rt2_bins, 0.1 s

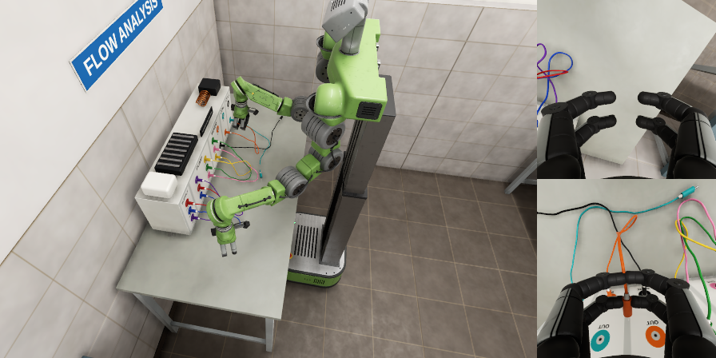R 484 -189 185, 4 -1 -100, 10 99 -1, 0, tips 17 -5 129, 18 4 129, -18 11 128, -18 -11 128. L 374 497 193, 0 0 -100, -40 92 0, 26, tips 18 21 131, 18 -21 130, -18 -21 131, -18 21 131. Base. Camera 125 1012 1284, 11 -62 -78, -98 -18 0

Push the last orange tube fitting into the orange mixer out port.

0 139 138 124 128 128 135 255 128 128 128 128 128 128 128 128 128 128 128 128 128 128 128 128 128 128 202 128 128 128 128 128 128 128 128 128 128 128 128 128 128 128
